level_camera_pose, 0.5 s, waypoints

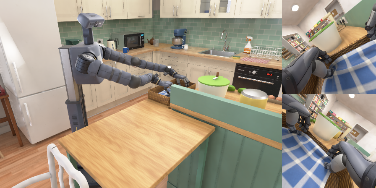R 247 608 1426, 45 89 -12, 83 -46 -32, 25, tips 15 27 124, 21 67 125, 4 67 125, -13 66 121, -27 69 110. L 373 609 1551, 33 89 -31, -71 45 54, 24, tips 15 -28 124, 21 -66 126, 4 -66 125, -13 -67 122, -28 -69 109. Base. Camera 679, -1 40 92, 100 2 0
R562652607545589488583454468025t500500500i500500500m500500500r500500500l500500500 L593652638533589469429545554024t500500500i500500500m500500500r500500500l500500500 B500500500

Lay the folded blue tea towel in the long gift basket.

R552620614533594494589466470025 L584621646522594473430534562023t500501500m499500500l501500500
